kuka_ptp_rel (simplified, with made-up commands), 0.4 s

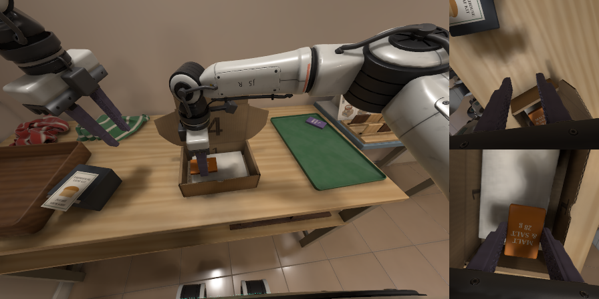R joints 104 3 -103 82 -76 80 -19, 451 48 82, 3 0 -100, -99 -10 -3, 54. L joints 123 55 -102 107 -72 91 -54, 451 248 216, 15 -7 -99, 95 -25 16, 40. Torso joints 289. Base. Head -3 46. Camera 150 -4 459, 69 -4 -72, -5 -100 0

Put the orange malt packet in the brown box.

R: PTP_REL {A1 -2.79, A2 -0.37, A3 -2.08, A4 0.27, A5 -2.44, A6 -2.77, A7 0.73}
R: GRIP(51.8)
